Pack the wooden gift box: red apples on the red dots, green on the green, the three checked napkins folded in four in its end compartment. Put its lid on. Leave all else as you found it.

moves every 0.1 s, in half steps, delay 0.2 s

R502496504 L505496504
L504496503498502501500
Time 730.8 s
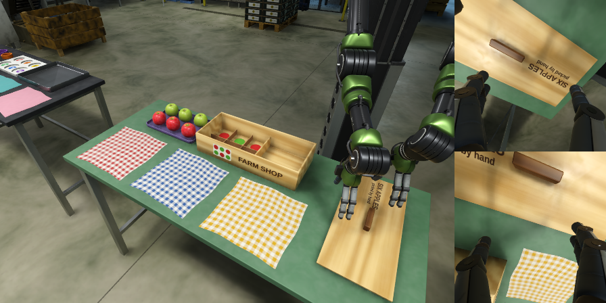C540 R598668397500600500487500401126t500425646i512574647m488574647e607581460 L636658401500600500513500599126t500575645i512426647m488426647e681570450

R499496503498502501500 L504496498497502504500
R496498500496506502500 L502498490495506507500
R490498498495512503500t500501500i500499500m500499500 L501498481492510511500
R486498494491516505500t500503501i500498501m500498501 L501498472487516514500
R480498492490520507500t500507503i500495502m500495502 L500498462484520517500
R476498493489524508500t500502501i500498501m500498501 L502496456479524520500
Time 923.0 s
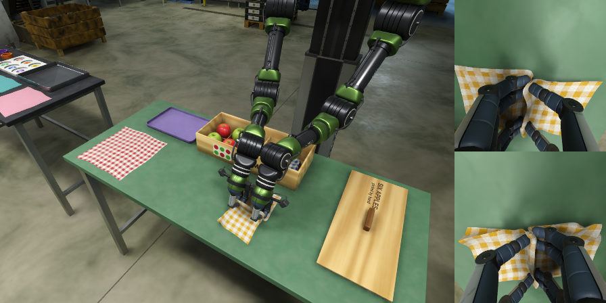C540 R514688406503600504556495583001t500492640i512511644m488510644e544628502 L533688392502600504444505417000t500506640i512491644m488490644e606627463

Rt500513495 Li500513495
hold
Ri500487495m500488495
Rt500514493i500486494 Lm500513495
R500502504m500487494 L501500502
R500498504499502503500 L503494501
R500490504 L503486501498500501500t500486493
R500480504 L503476501i500513494
R500472504498500501500i500486494 L501470502496500502500
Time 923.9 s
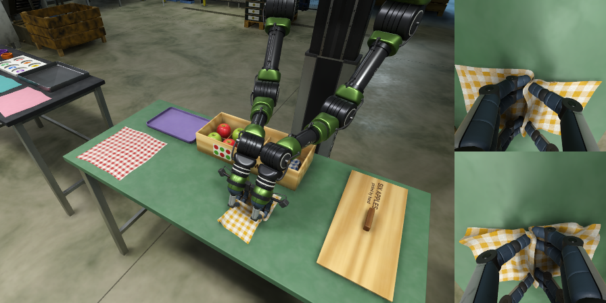C540 R514687406503600504556495583000t500493641i512511645m488510644e544628502 L533688392503600505444505417000t500506641i512492644m488491644e605626463

R500466504496500502500t500513494 L501466502m500513494
R499466503 L503466501496500502500
R501462502496500502500 L503462501
R501456502498498501500t500514494 L503456501
R501448502 L503446501498498501500
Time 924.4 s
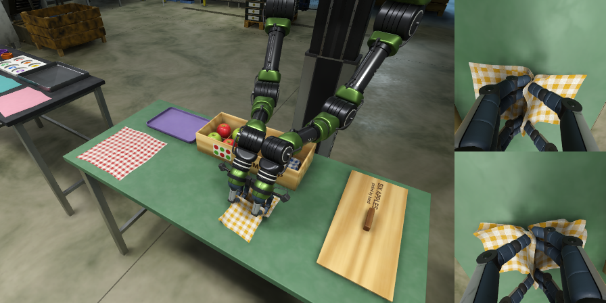C540 R514681406501600502557497582000t500493641i512510645m488510644e545629504 L533681392502600502444503417000t500505641i512492644m488490645e606628464

R500438500500496500500m500486494 L504438503
R500434500t500514493i500485493 L504432503500496500500
R500432500500496500500 L504430503500496500500
R500432500500496500500 L505430502500496500500
R502430504 L507432505500496500500
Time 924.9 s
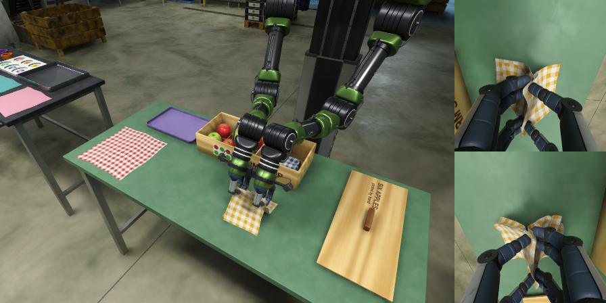C540 R514669406501600501555498584000t500494641i512510645m488510645e544629503 L533669392501600502445502417000t500505641i512492644m488490645e606627464

R506432508500496500500 L510434511
R512436519 L515438519500496500500
R518444529 L520444530
R523454540500498500500 L526452541
R526466545 L529464546i500513494
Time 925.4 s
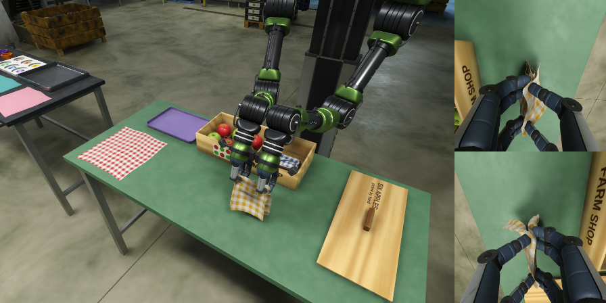C540 R515656406501600501553498585000t500494641i512510645m488510645e544627501 L535656394501600501447502415000t500505641i512492644m488490645e605626463

R525476543 L528476544
R520486534 L522488533
R513494525 L514494522
L508498511
hold
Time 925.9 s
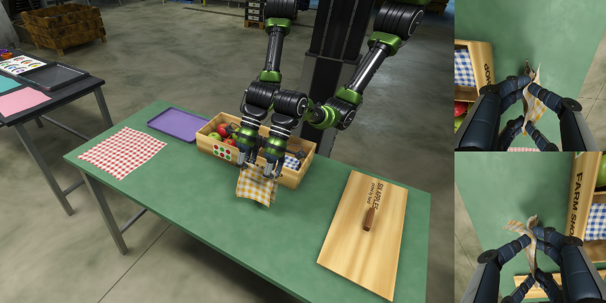C540 R520648414501600501552499585000t500494641i512510645m488510645e546631505 L540648402500600501448501415000t500505641i512492644m488490645e608630467

R502500504
hold
hold
hold
hold
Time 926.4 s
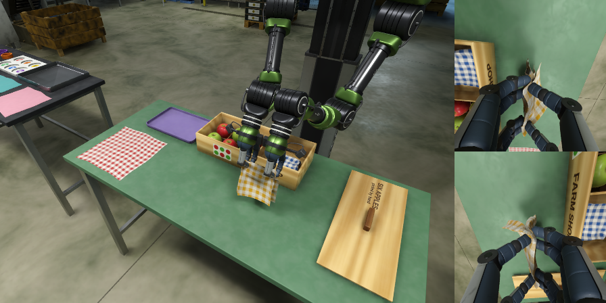C540 R521648416501600501552498585000t500494641i512510645m488510645e547631506 L541648403501600502448502415000t500505641i512492644m488490645e608631468

hold
hold
hold
hold
hold
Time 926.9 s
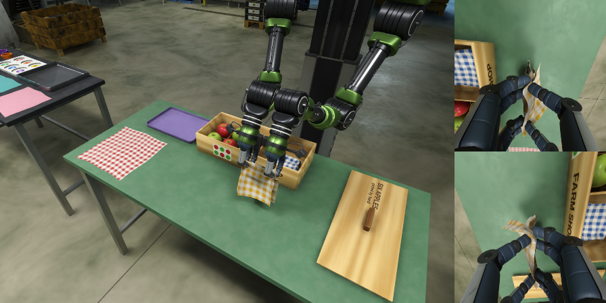C540 R521648416501600501552498585000t500494641i512510645m488510645e547631506 L541648403501600502448502415000t500505641i512492644m488490645e608631468

hold
hold
R503500510 L506500506
R509500518 L510500515
R518500534 L520500533
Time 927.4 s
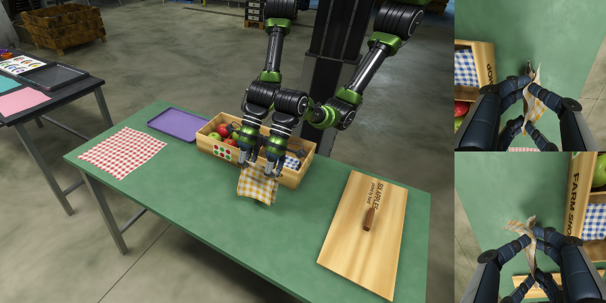C540 R521648416501600501552498585000t500494641i512510645m488510645e547631506 L541648403501600502448502415000t500505641i512492644m488490645e608631468

R527500547 L529498546
R535500563 L539500561
R542500571 L544500570
R545502576 L546504575
R545506576 L546506575
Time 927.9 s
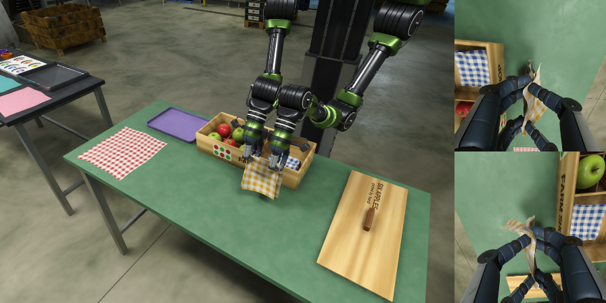C540 R526648424501600501552499585000t500494641i512510645m488510645e549636511 L546648412501600501448501415000t500505641i512492644m488490645e612635472

R543510572 L545510571
R541516569 L543514568
R537520566 L541518564
R535522563 L538522564
R535524561 L536524560m500514494
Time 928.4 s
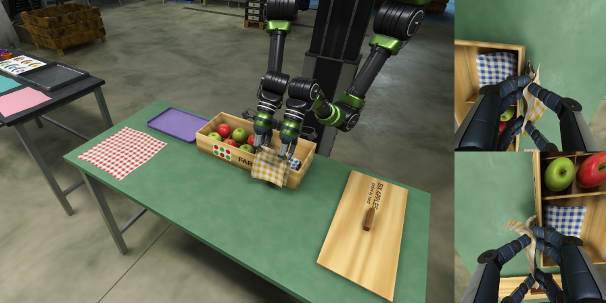C540 R535650440501600501552499585000t500494641i512510645m488510645e554643523 L555650427500600501448501415000t500505641i512492644m488490645e620643482

R533526557 L534526556
R531530554 L533528553
R532532551 L531530549
R527532547 L528532544
R524534541 L525534539
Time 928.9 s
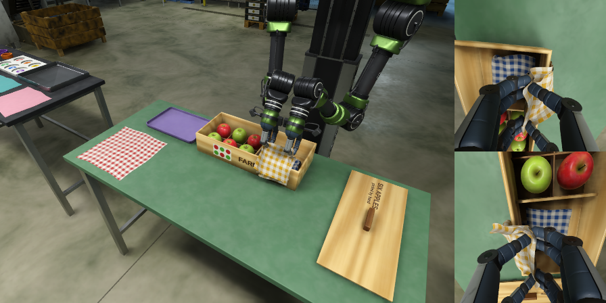C540 R542655451501600501552499585000t500494641i512510645m488510645e557649536 L562654438501600501448501415000t500505641i512492644m488491645e630648491

R520536534 L522536533
R518536529 L519536528
R514536527 L517536527
R514536527 L517536527
R515536528 L516536526
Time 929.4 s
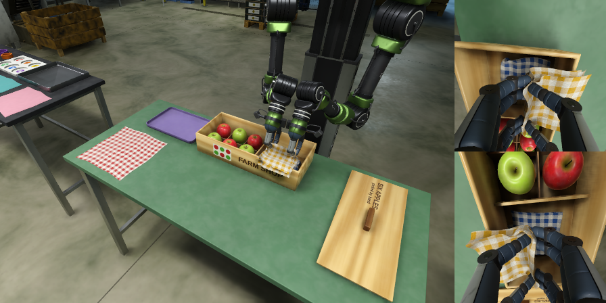C540 R547663459501600501552499585000t500494641i512510645m488510645e559651547 L567662447501600501448502415000t500505641i512492644m488491645e639651498

R515534528 L516534526
R515534528 L517534527
R516534526 L517534527
R516534526 L518534525
R513532525 L516532521
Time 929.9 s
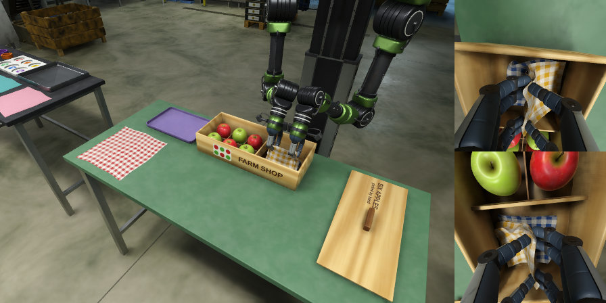C540 R550670465501600501552498585000t500494641i512510645m488510645e560653556 L570670452501600502448502415000t500505641i512492644m488491645e646652503

R512530523 L514530522
R511528521 L513528520
R510528519 L512528519
R509526518 L511526517
R508522516 L510522515
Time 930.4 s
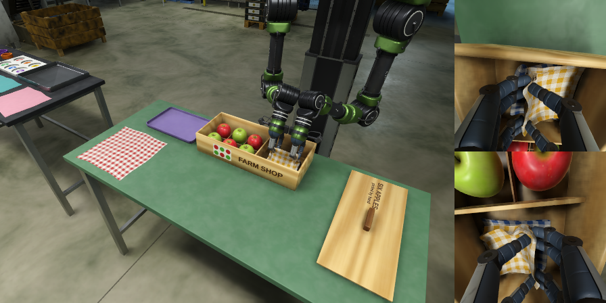C540 R553677469501600501552498585000t500494641i512510645m488510645e560653563 L573676457501600501448502415000t500505641i512492644m488491645e653653506

R507518512 L508518511
R505512509 L506512508
Li500513494
hold
hold
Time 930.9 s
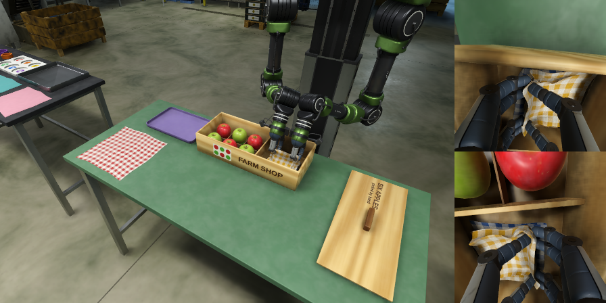C540 R555681472501600501552498585000t500494641i512510645m488510645e559653567 L575680459501600501448502415000t500505641i512492644m488491645e657653508

hold
R501502506 L502502504
R502504508 L506504506
R506504511 L507504510
R506504511i500485494 L507504510m500513494
R505502509t500507496i500491496m500491496 Lt500493497i500507497m500508497
Rt500495502i500501500m500502500 L505502504t500506502i500496500m500497500
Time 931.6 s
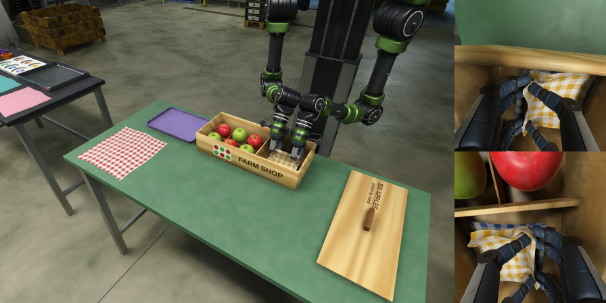C540 R555681473501600501552498585000t500494641i512510645m488510645e559653568 L575681460501600501448502415000t500505641i512492644m488491645e658653509

Rt500487504i500509501m500509501 Lt500515505i500489502m500490502
Rt500485504i500510501m500511502 Lt500517505i500488503m500489502
Rt500488503i500509501 Lt500512503i500491502
Rt500495501i500504501m500504501 Lt500505501m500496501
Rt500499500 Lt500501500m500499500
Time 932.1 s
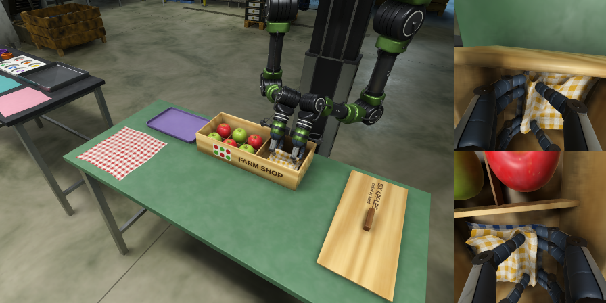C540 R556681473501600501552498585020t500481645i512518646m488518646e559653569 L576681461501600501448502415020t500519645i512482647m488482646e659653509

Rt500501500 L501500502502500499500
R502498504505500497500 L502498504505500497500
R503498505511500494500 L502498504511500494500
R503496505518500491500 L503496505515500490500
R506494506521500489500 L504494507520500487500
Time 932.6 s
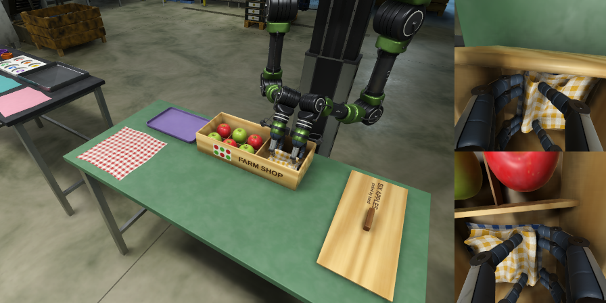C540 R556681474502600503552496585024t500479646i512520647m488520647e559653569 L576681461502600503448504415024t500521646i512480647m488480647e658653509

R506492508522500486500 L505492509524500485500
R506488511524500485500 L506488511524500485500
R506484511520500487500 L506484511520500487500
R505478509517500489500 L505478509518500491500
R503470505511500494500 L503470505
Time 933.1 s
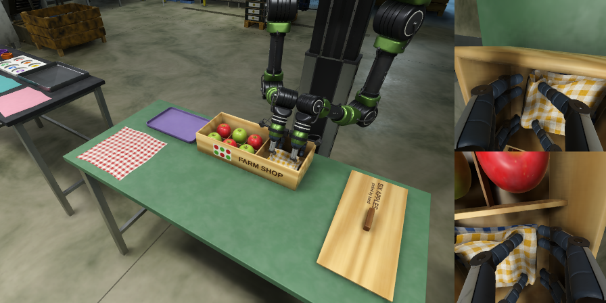C540 R557680475512598519551478583024t500479646i512520647m488520647e560653561 L577680463512597519449522417024t500521646i512480647m488480647e651653505

R502462504 L502464504505500497500
R500456500498500501500 L500456500498500501500
R499454498495500503500 L499454498495500503500
R499466498 L499466498495500503500
hold
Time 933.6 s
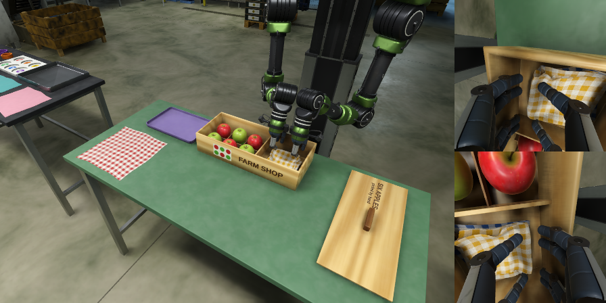C540 R557673476515596524550472582024t500479646i512520647m488520647e559652555 L577672463514596524450528418024t500521646i512480647m488480647e646652502

hold
R503498501498500501500
L501498502
R501500502
Rt500504500i500495500m500496500 L501500502498500501500t500495500i500505500m500504500
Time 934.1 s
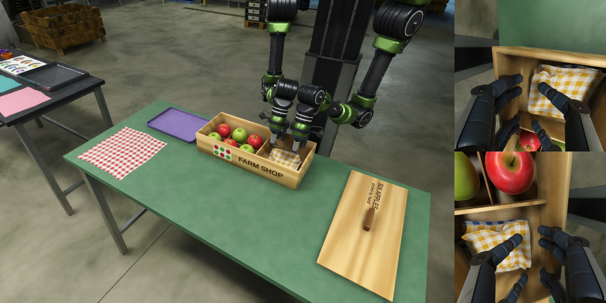C540 R557669476514597522550474582024t500479646i512520647m488520647e559652554 L577669463513596523450526418024t500521646i512480647m488480647e644652502

R499504498495500503500t500505500i500494500m500495500 L501504497495500503500m500505500
R497510495490500507500t500505500i500494500m500495500 L499510494489500506500t500495500i500506500m500505500
R495520491487500509500t500505500i500495500m500495500 L497518490486500507500t500495500i500505500m500505500
R493526490487500509500t500504499i500497499m500497499 L495526491486500507500t500494498i500505499m500505499
R494530494486500507500t500511496i500491497m500492497 L496530493487500509500t500498500i500502500m500503500
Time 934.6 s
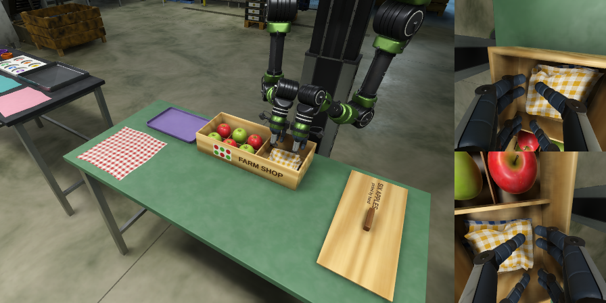C540 R557670475512597519551477583015t500483646i512515647m488516647e560652555 L577670462512597520449523417015t500516646i512484647m488484647e646652502

R496532497488500507500t500503499i500497499m500498499 L498532496489500508500
R501532502491500505500t500506497i500494498m500495498 L501532502492500506500
R506530506493500504500t500495502i500503501m500502501 L504530507493500504500
R506526508 L505528509
R506522511m500503502 L507522510
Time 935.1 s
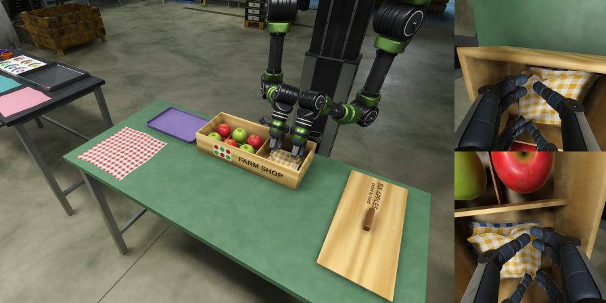C540 R555678473506599510552488585000t500492643i512508645m488509645e560653562 L576677461506599511448512415009t500513646i512488647m488488647e652653506

R505516509t500498501i500502501 L506516508
R504512507 L503510505
L502506504
hold
R501494502 L501496502
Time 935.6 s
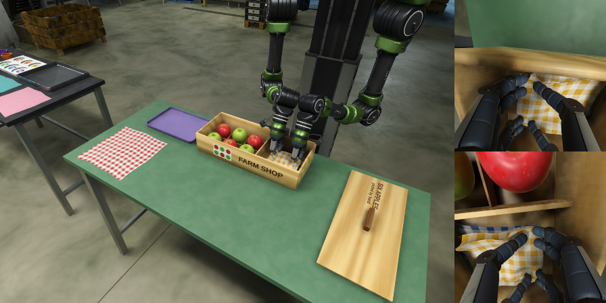C540 R556682475506599509552490585008t500487645i512512646m488512647e559653566 L577681462506599509448511415009t500513646i512488647m488488647e655653508

R501488502 L501488502
R500476500 L500476500
R499466498 L499466498
R497454495498500501500 L497454495498500501500
R496444493496500502500 L496444493496500502500
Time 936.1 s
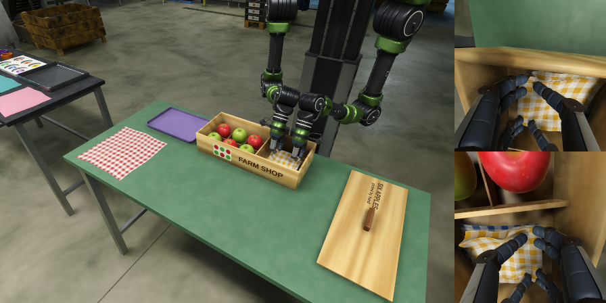C540 R556680475506599508552490585008t500487645i512512647m488512647e559653566 L577679462506599509448511415009t500513646i512488647m488488647e655653507

R495438491497500504500 L495438491495500503500
R494436489496500505500 L494438489
R493444488 L492444489495500503500
R493456490495500503500 L494456489
R494474494 L496474493496500502500
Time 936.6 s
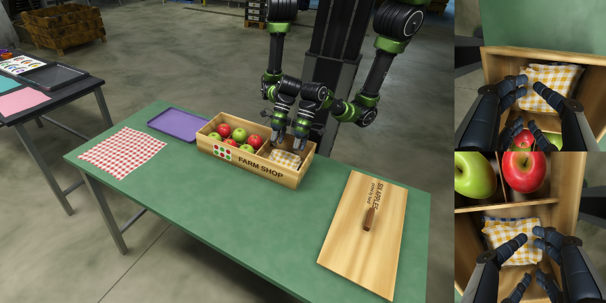C540 R555667473504600506552493585008t500487645i512512647m488512647e560653560 L575667460504600507448508415009t500513646i512488647m488488647e650653505

L499488498
hold
hold
hold
R499494498t500499500i500501500 L501494497t500501500m500499500
R494486494498500501500t500497500i500504500m500503500 L498486492498498501500t500503500i500497500m500497500
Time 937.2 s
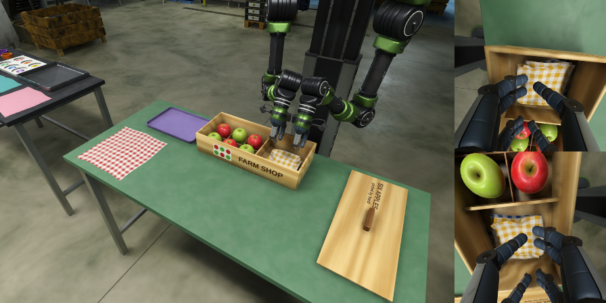C540 R554663471503600504552495585008t500487645i512512647m488512647e560653557 L575663459503600505448506415009t500513646i512488647m488488647e647653503

R485474488 L495474482
R475462479496502502500t500496500i500504500m500504500 L491464471496498502500t500503500i500496500m500496500
R463456468496502502500t500496500i500504500m500504500 L486458453496498502500t500504500i500496500m500495500
R449456455497502504500t500496500i500504500m500504500 L482456435496498502500
R437468441497502504500t500496500i500504500m500504500 L477468417496498502500t500505500i500496500m500496500
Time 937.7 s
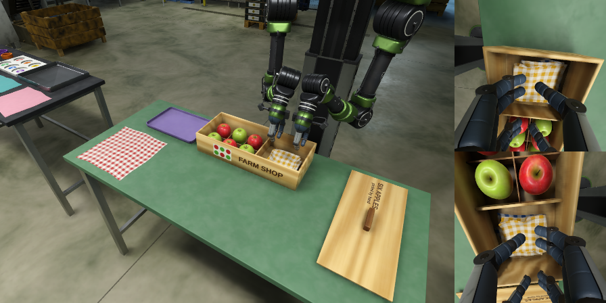C540 R551658468502600503553496585016t500483645i512516647m488516647e560652553 L573658455502600503449504414015t500517646i512484647m488485647e644652501

R428482432498502501500t500496500i500504500m500504500 L471480407498496501500m500497500
R422494426t500496500i500504500m500504500 L467492400t500504500i500496500m500496500
R421498424t500496500i500504500m500504500 L466498398t500503500i500496500
R420500422498502501500i500503500m500503500 L468500397498498501500t500503500i500496500m500496500
R422500421t500497500i500504500m500504500 L468502397t500503500i500496500
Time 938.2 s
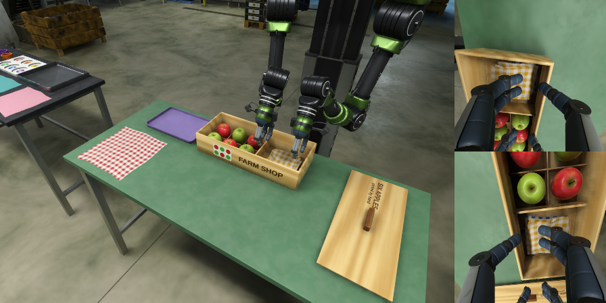C540 R536653454502600502554497584028t500477645i512522647m488522647e556649538 L567653435502600503451503413027t500523646i512479647m488479647e632649491

R423504423 L468504397498498501500t500503500i500497500m500497500
R424508425t500498500m500503500 L466508398t500503500i500497500m500497500
R427516426 L466516402500498500500
R430524428t500499500i500501500 L468524406
R435532433 L470532414498498501500
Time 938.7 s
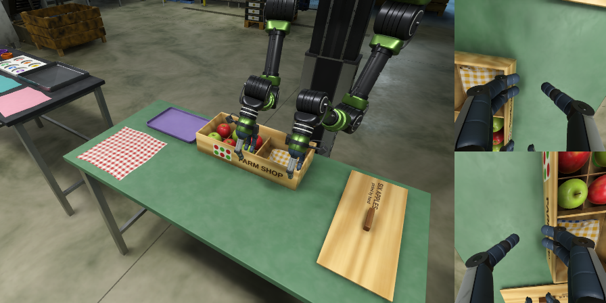C540 R520654438502600502554497584035t500473646i512526647m488526647e549643523 L560654414502600503452503413035t500527646i512475647m488475647e622643478

R441540436 L471538420
R445544439498502501500 L471544425
R449546441 L473546428
R455542449 L478542437
R461534457 L482536449
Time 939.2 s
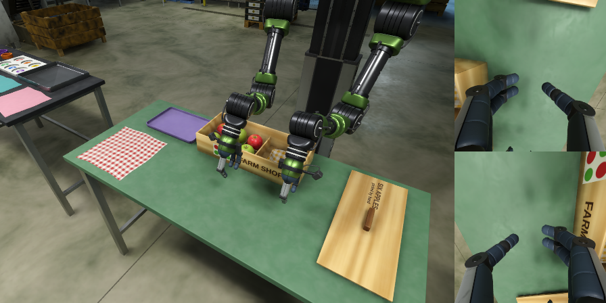C540 R504663422502600502555497584037t500472646i512527647m488527647e542636513 L552663393502600503453503412038t500528646i512473647m488473647e616635467

R473524471 L486526465
R483514482 L492516477
R492508493 L497506490
hold
hold
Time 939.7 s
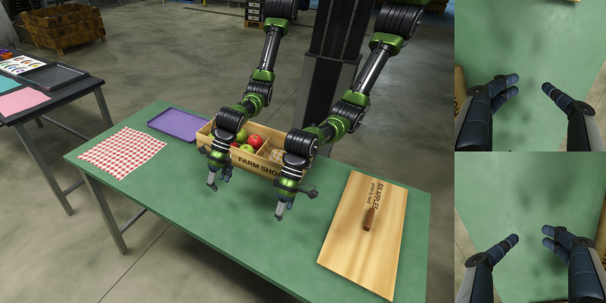C540 R497670414502600502555498583037t500472646i512527647m488527647e537630507 L549670383502600503453503412038t500528646i512473647m488473647e613630461

hold
hold
B500497500
B500491500
B500483500
B500477500
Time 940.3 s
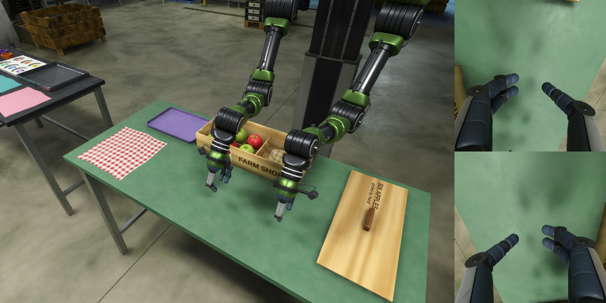C540 R497670413501600502555498583037t500472646i512527647m488527647e537630507 L549670383501600502453503412038t500528646i512473647m488473647e613630461

B500471500
R497498504 B500465500
B500459500
B500454500
B500449500
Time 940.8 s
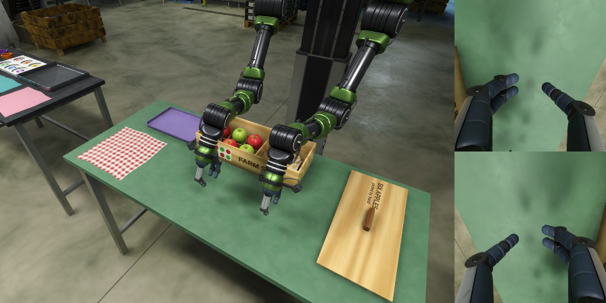C540 R485670420501600502555498583037t500472646i512527647m488527647e525630514 L537670390501600502453503412038t500528646i512473647m488473647e601630468

B500444500
B500441500
B500438500
B500435500
B500432500
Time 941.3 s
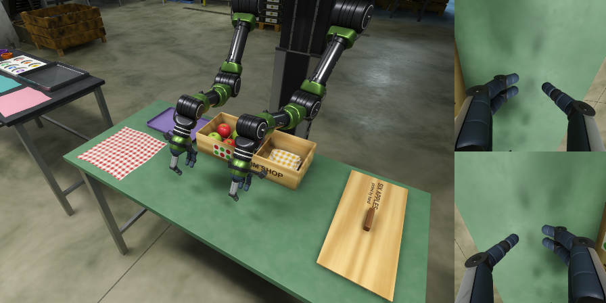C540 R460670435501600502555498583037t500472646i512527647m488527647e500630529 L512670405501600502453503412038t500528646i512473647m488473647e576630483

B500431500
B500430500
B500430500
B500430500
B500431500
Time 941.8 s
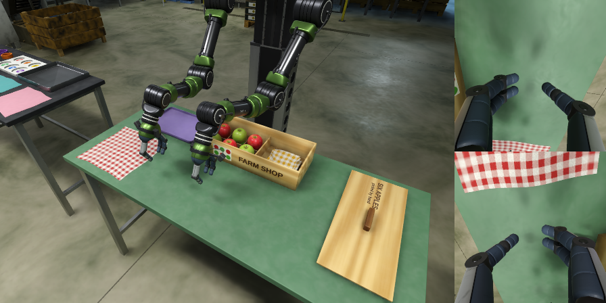C540 R428670455501600501555498583037t500472646i512527647m488527647e468630548 L480670425501600502453503412038t500528646i512473647m488473647e544630503

B500433500
B500435500
B500438499
B500441500
B500446500
